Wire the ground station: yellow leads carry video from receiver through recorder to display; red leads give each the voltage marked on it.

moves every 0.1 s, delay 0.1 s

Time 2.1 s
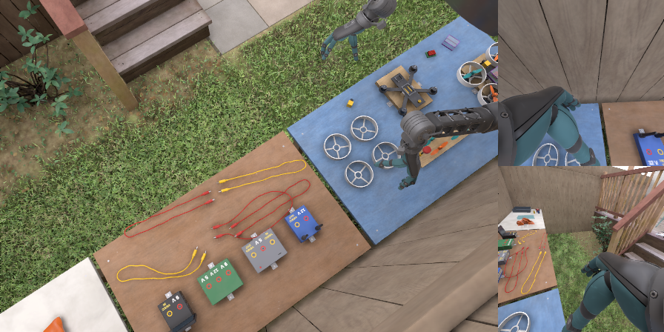C574 R583800441498589454401503511096t515488623i521606624m504606625r487607622e620739550 L615799328454588491426467558096t515512623i521394624m504394625r487393622e706761368

hold
Rm500498500
Ri498500500m500481499r500489501
Ri496500500m500456485r500458494
Ri495500500m502445462r502437467
Rm502459456r503449447
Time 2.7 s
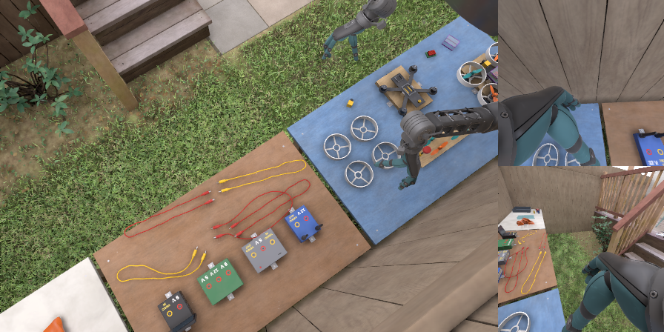C574 R583800441498589454401503511092t515488623i519606624m504584623r487590622e620739550 L615799328454588491426467558096t515512623i521394624m504394625r487393622e706761368

Ri498500500m502482469r502478457
Rr501496479
Rm500499494r500499493
Rt500501500i500499500m500500495r500500495
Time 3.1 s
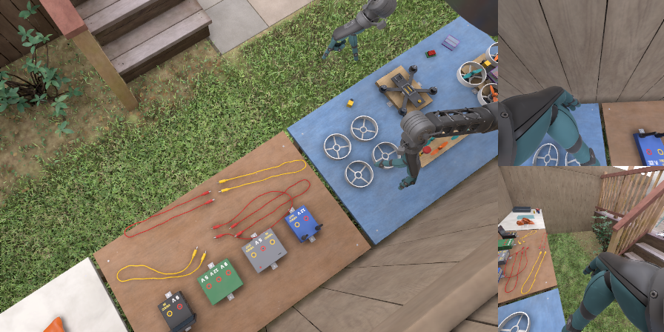C574 R583800441498589454401503511072t515488623i516605624m506543579r490540570e620739550 L615799328454588491426467558096t515512623i521394624m504394625r487393622e706761368

Rt500512501i500489501 L498500502500502500500
Rt500514501i500488501 L495501506501504501500
Rt500513499i499485495 L490501512501508502500
Rt500511493i500486488 L486501517501511502500
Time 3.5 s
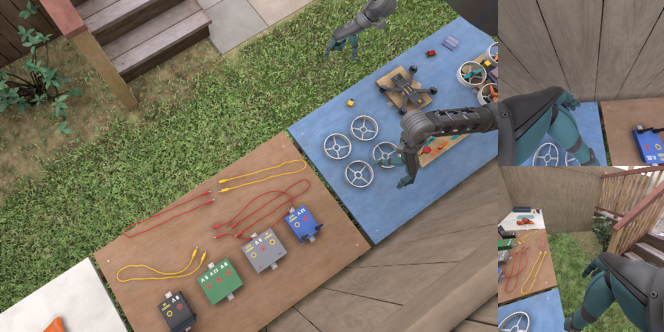C574 R583800441498589454401503511054t515500624i516594625m506544574r490540566e620739550 L614799330453588494428466561096t515512623i521394624m504394625r487393622e706761368

Rt501513485i501487483 L482501523501515503500
Rt500511485i501490488 L479500528502519504500e502498496
Rt501511489i501490494 L478500533502521504500e503498495
Rt501514495i501490499 L478499534502521505500e502499496
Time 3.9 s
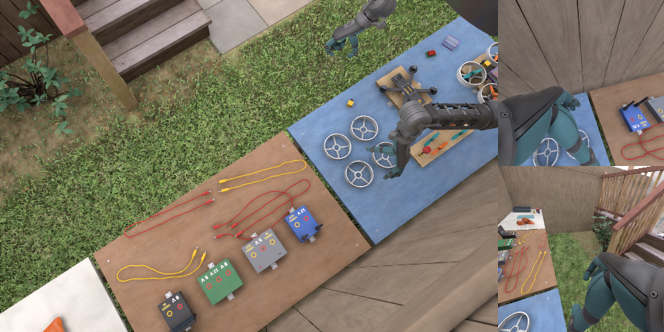C574 R583800441498589454401503511030t516515610i516576608m506544574r490540566e620739550 L606799341449586508447461575096t515512623i521394624m504394625r487393622e706761368

Rt501508498i500499499 L478498536502520506500e501499497
Rt501510497i501494497m500500498r500500498 L480496536501520506500e501499497
Rt500499500i501495500m500500501r501500500 L483495533500518505500e500499497
Rt500503500i500496501m500500501r500500501 L486496529500516505500e500499497
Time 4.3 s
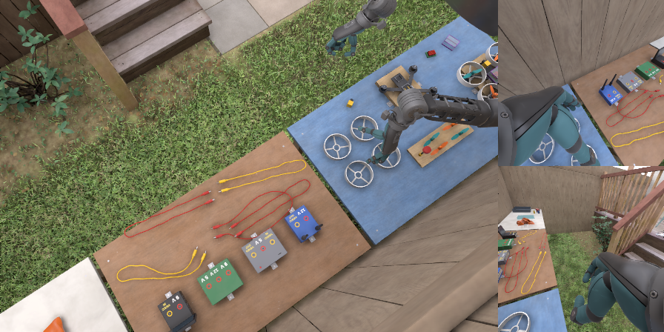C574 R583800441498589454401503511014t517528605i517569606m506544573r490540565e620739550 L597797357447581525474457586096t515512623i521394624m504394625r487393622e706761366

Rt500499501i500497502r500500501 L489496523501513504500
Rt500502500 L492497518501509503500
Rt500503499i501494498m500500499r500500499 L495497512500506502500
Rt502515494i503485492m500500497r500500497 L498499507500504501500
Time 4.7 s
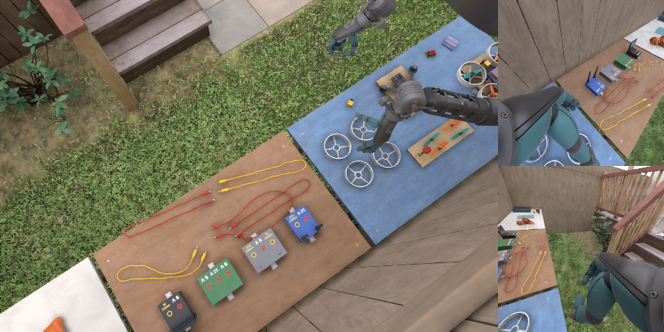C574 R583800441498589454401503511011t517528606i517565608m506543574r490540566e620739550 L592796367448578534491456589096t515512623i521394624m504394625r487393622e706760365

Rt501504499i501496498m500500499r500500499 L499500503500502501500
Rt500497502i499505503m500500501r500500501
hold
Ri499506502
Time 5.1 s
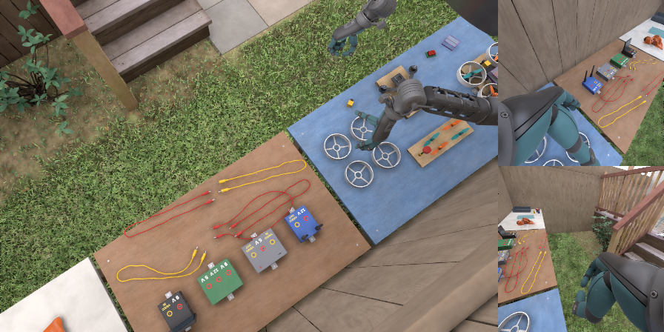C574 R583800441498589454401503511005t518532605i518561607m506543573r490540565e620739550 L592795368448578535494456589096t515512623i521394624m504394625r487393622e706760365

hold
B503500504
B511500515
B522500530
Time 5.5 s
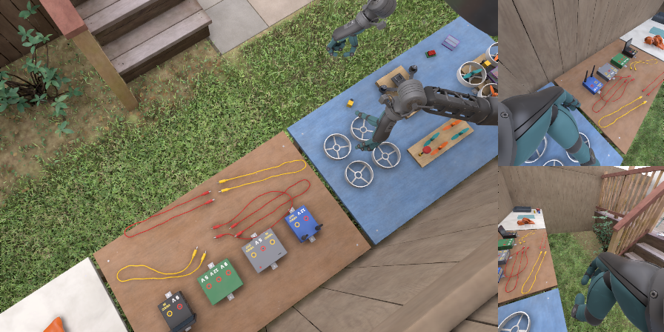C574 R582800441498589454401503510010t517529607i518565608m506543574r490540566e620739550 L592796367447578535493456589096t515512623i521394624m504394625r487393622e706760365

B532500545
L499499499 B541498557
B548496566
B552494572
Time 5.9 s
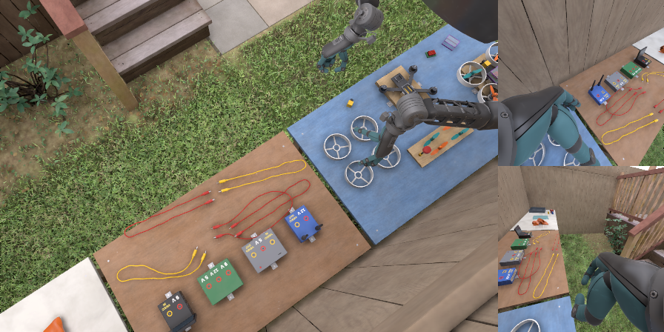C574 R571800422505589455400503496010t517529607i518565608m506543574r490540566e597739537 L592795351443578527481456587096t515512623i521394624m504394625r487393622e705760365

B553491574
B551488573
B547486567
B540486559
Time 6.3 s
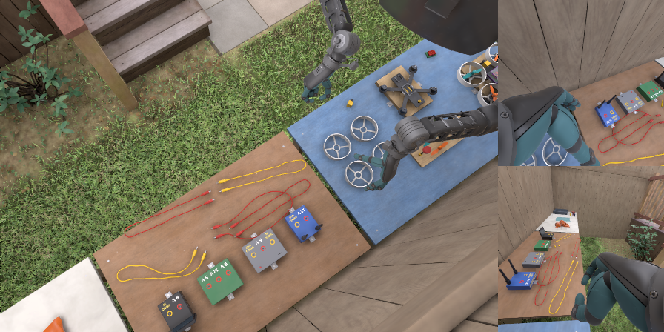C574 R557800393514589457403503475010t517529607i518565608m506543574r490540566e558739511 L592795328438578514462456581096t515512623i521394624m504394625r487393622e700760366

B532487548
B522490535
B512494520
B505497509
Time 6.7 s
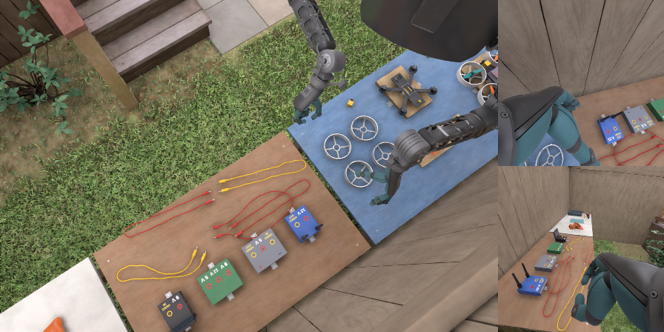C574 R550800376520589459407503462010t517529607i518565608m506543574r490540566e533739491 L593795316437578506452456576096t515512623i521394624m504394625r487393622e695760368

B508496512
B516492526
B526485542
B535479555
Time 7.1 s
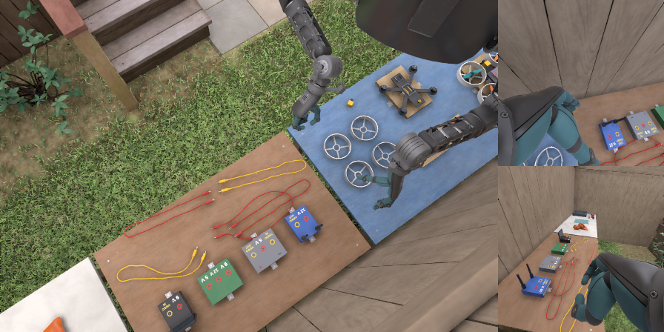C574 R548800369522589460410503457010t517529607i518565608m506543574r490540566e526739484 L595795312437578502448456573096t515512623i521394624m504394625r487393622e694760369

B541474565
B543470571
B543467574
B540465573
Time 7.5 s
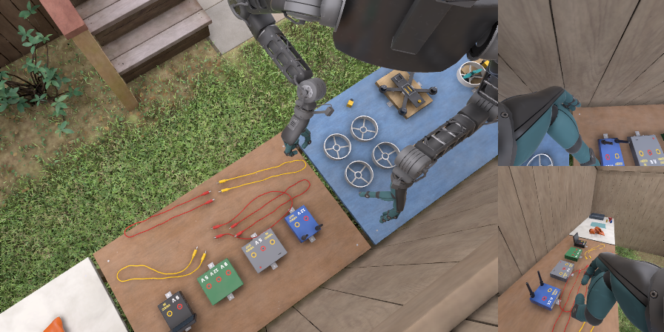C574 R540800346529589465420503440010t517529607i518565608m506543574r490540566e498739456 L597795299438578490435455561096t515512623i521394624m504394625r487393622e684760374

B536465569
B530467561
B523472551
B516479538
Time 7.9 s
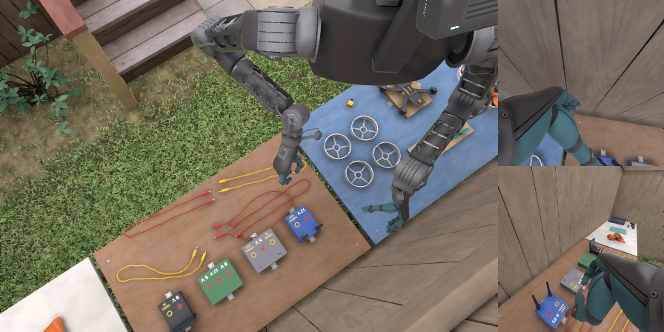C574 R535800325536589471433503426010t517529607i518565608m506543574r490540566e471739423 L600795290441578478424456548096t515512623i521394624m504394625r487393622e670760380

B509487523
hold
hold
hold
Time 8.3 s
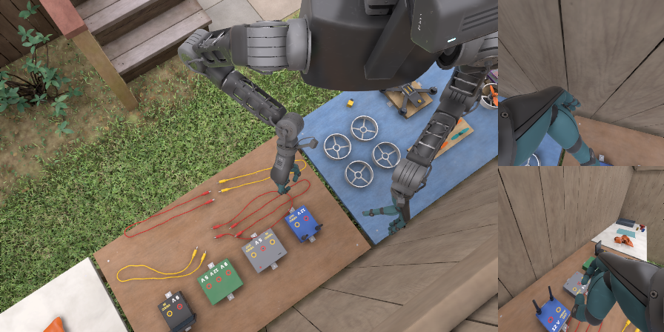C574 R534800320537589474437503422010t517529607i518565608m506543574r490540566e462739410 L600795288442578475421456543096t515512623i521394624m504394625r487393622e664760383

hold
hold
hold
R500501500 L500501500
R500504500e500504500 L500504500e500504500
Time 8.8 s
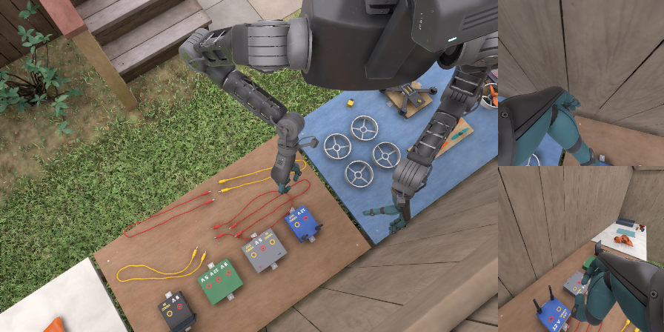C574 R534800320537589474437503422010t517529607i518565608m506543574r490540566e463739410 L601795288442578475422456543096t515512623i521394624m504394625r487393622e665760383

R500509500e500510500 L500510500e500510500
R500515500e500516500 L500516500e500517500
R500521500e500520500 L500520500e500520500
R500526500e501522500 L500525500e500521501
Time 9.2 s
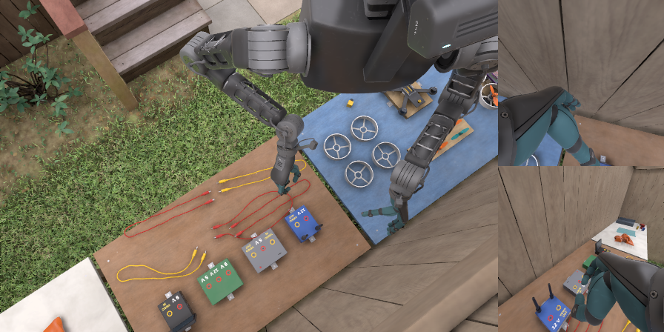C574 R534805320537589474437503422010t517529607i518565608m506543574r490540566e463743410 L601801288442578475421456543096t515512623i521394624m504394625r487393622e665764383

R500525500e501522500 L500525500e500521501
R500523500e501522500 L500524500e500521501
R500522500e500521500 L500522500e500521500
R500520500e500521500 L500520500e500521500
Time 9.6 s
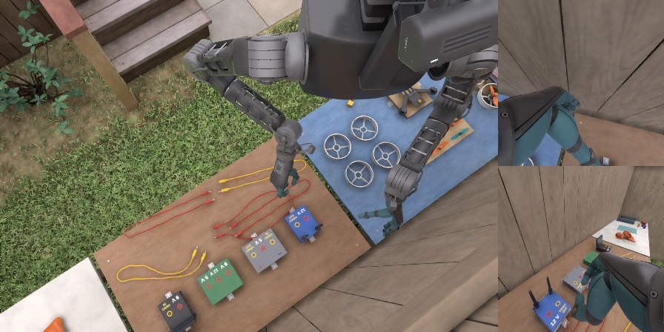C574 R534816320537589474437503422010t517529607i518565608m506543574r490540566e463752410 L601811288442578475421456543096t515512623i521394624m504394625r487393622e664773383

R500520500e500521500 L500519500e500521500
R500521500e500521500 L500520500e500521500
R500521500e500521500 L500521500e500521500
R500521500e500521500 L500522500e500521500
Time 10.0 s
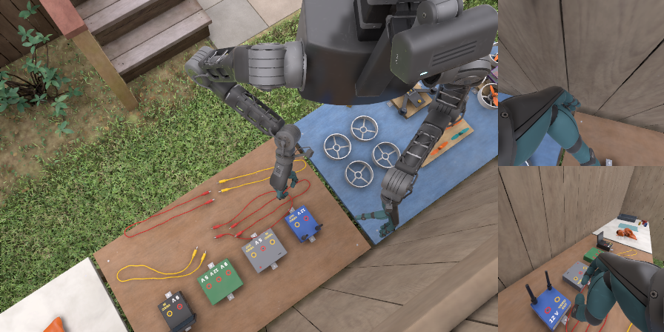C574 R534825320537589474437503422010t517529607i518565608m506543574r490540566e463761410 L601820288442578475421456543096t515512623i521394624m504394625r487393622e664782383

R500521500e500521500 L500521500e500521500
R500520500e500521500 L500520500e500521500
R500520500e500521500 L500520500e500521500
R500520500e500521500 L500520500e500521500
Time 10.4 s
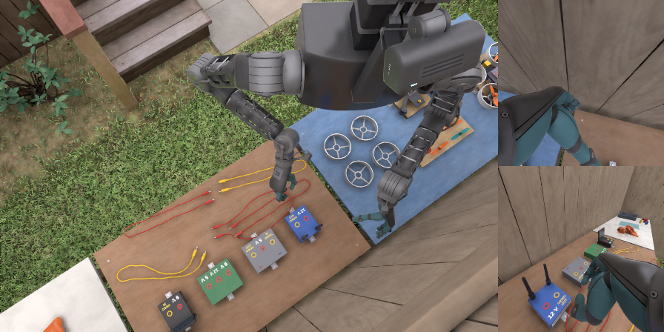C574 R534833320537589474437503422010t517529607i518565608m506543574r490540566e463770410 L601829288442578475421456543096t515512623i521394624m504394625r487393622e664791383

R500521500e500521500 L500520500e500521500
R500520500e500521500 L500520500e500521500
R500517500e499520500 L500517500e500521499
R500511500e498516500 L500511500e500518498
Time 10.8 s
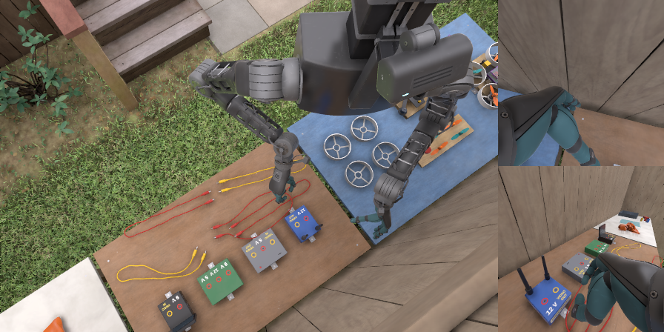C574 R534842320537589474437503422010t517529607i518565608m506543574r490540566e463779410 L601838288442578475421456543096t515512623i521394624m504394625r487393622e664800383

L500505500
R500501500
hold
L500501500
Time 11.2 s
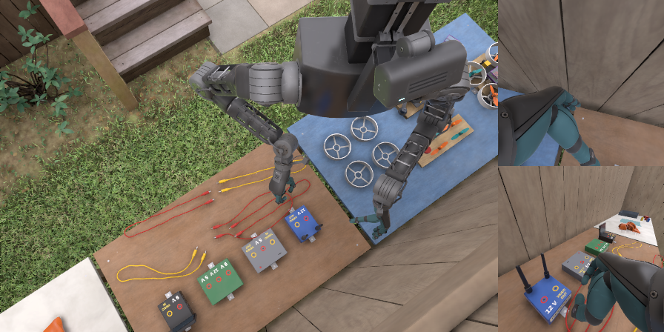C574 R534844320537589474437503422010t517529607i518565608m506543574r490540566e463783410 L601839288442578475421456543096t515512623i521394624m504394625r487393622e665805383

hold
hold
R499501499500498502500
R497500498501494505500
R494500496501490509500
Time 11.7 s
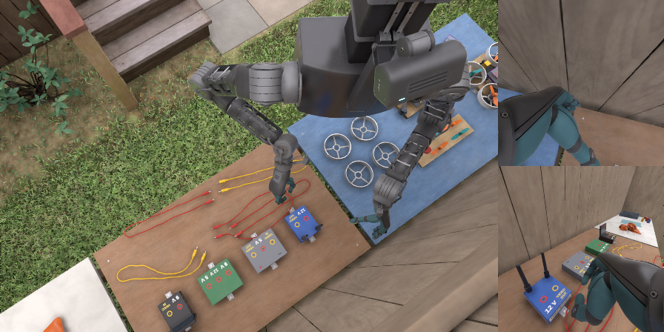C574 R534844320536590474439502421010t517529607i518565608m506543574r490540566e463783410 L601839288442578475421456543096t515512623i521394624m504394625r487393622e664805383

R492500494501487512500
R491500493502483516500
R490499493502480519500
R489500492502478521500
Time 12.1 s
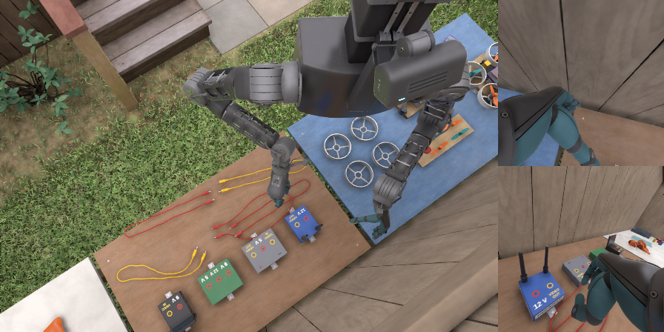C574 R530844318522596483458494410010t517529607i518565608m506543574r490540566e458782403 L601840288442578475421456543096t515512623i521394624m504394625r487393622e664805383

R488500492503477521500e484493472
R487500491503477521500e484492472
R487500491503478520500e487492475
R487501492503478520500
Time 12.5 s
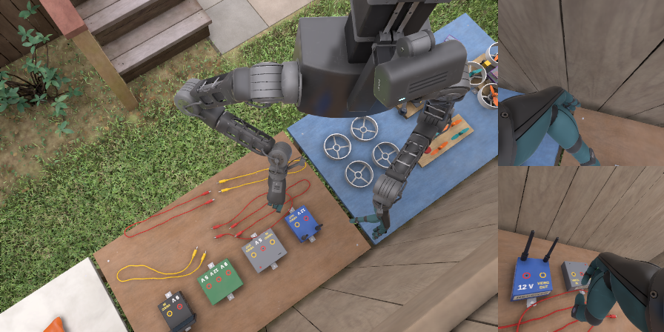C574 R523844314495599490492489401010t517529607i518565608m506543574r490540566e451780392 L601840288442578475421456543096t515512623i521394624m504394625r487393622e664805383

R487501491503478521500
R486501489503478521500
R486501489504478520500
R485500489504478520500
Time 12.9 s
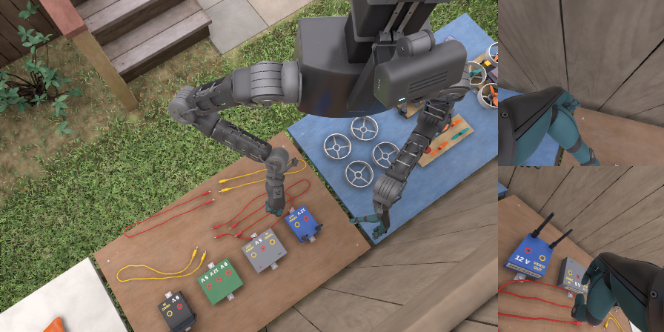C574 R516844310469594489527497404010t517529607i518565608m506543574r490540566e447777384 L601840288442578475421456543096t515512623i521394624m504394625r487393622e664804383

R485500489504478521500
R485501488504478521500
R485502488504478520500
R484502488505478520500
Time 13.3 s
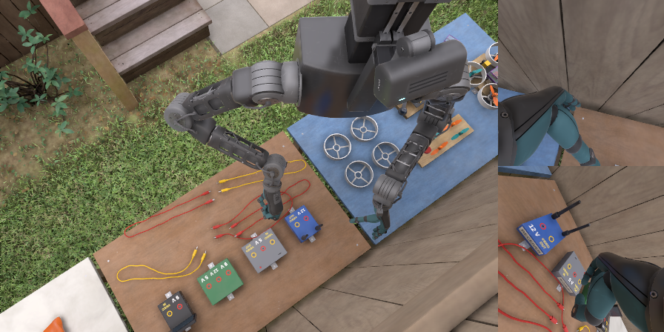C574 R509844305447582480554515417010t517529607i518565608m506543574r490540566e445774376 L601840288442578475421456543096t515512623i521394624m504394625r487393622e664804383

R484502488505478520500
R485502487506478520500
R484502488507479520500
R484502487507479520500
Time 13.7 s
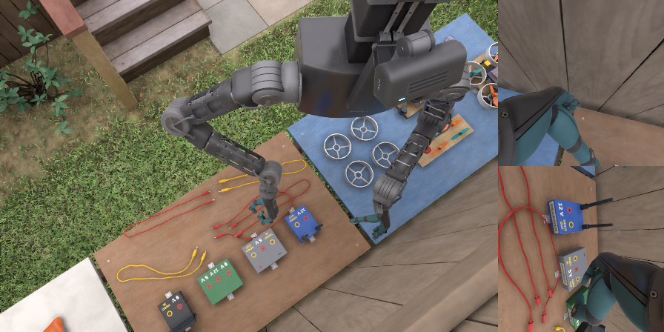C574 R502844299433566467569540440010t517529607i518565608m506543574r490540566e443771371 L601840288442578475421456543096t515512623i521394624m504394625r487393622e664804383

R484503488507478519500
R484503488508478519500
R483503489509478519500
R484503489510478519500
